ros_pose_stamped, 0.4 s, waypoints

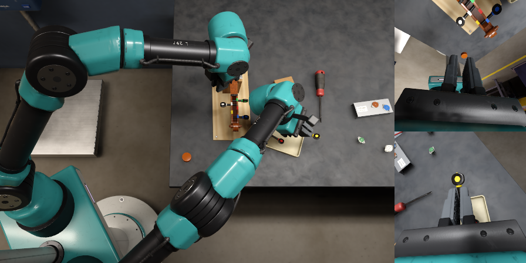R 856 -114 125, 48 -65 -59, -82 -57 -4, 5. L 681 124 234, -12 -15 -98, 2 -99 15, 13. Camera 399 -198 1041, 17 27 -95, 85 -53 0
right_pose: {position: {x: 0.8556, y: -0.1143, z: 0.1250}, orientation: {x: 0.785, y: -0.421, z: 0.410, w: 0.196}}
right_gripper: {position: 0.0052}
left_pose: {position: {x: 0.6805, y: 0.1240, z: 0.2342}, orientation: {x: 0.995, y: 0.008, z: -0.059, w: 0.074}}
left_gripper: {position: 0.0127}

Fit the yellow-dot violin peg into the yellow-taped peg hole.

right_pose: {position: {x: 0.8088, y: -0.1317, z: 0.1628}, orientation: {x: 0.804, y: -0.151, z: 0.523, w: 0.240}}
right_gripper: {position: 0.0000}
left_pose: {position: {x: 0.6841, y: 0.1117, z: 0.2304}, orientation: {x: 0.992, y: 0.056, z: -0.081, w: 0.081}}
